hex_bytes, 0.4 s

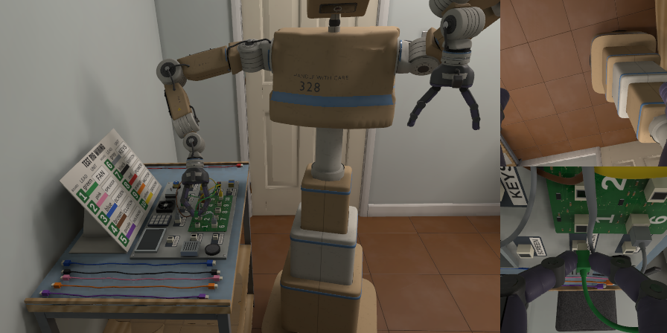R -211 702 1084, 2 80 -59, 100 -5 -3, 6, tips 0 -12 145, 0 11 145. L 467 356 912, 0 100 0, -96 0 27, 126, tips 0 75 146, 0 -74 147. Base. Camera 772, -2 45 89, 100 5 0

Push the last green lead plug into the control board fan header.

8457E685F79381081EFFF800800800800800800800800800800800800000800800800800800800800800800
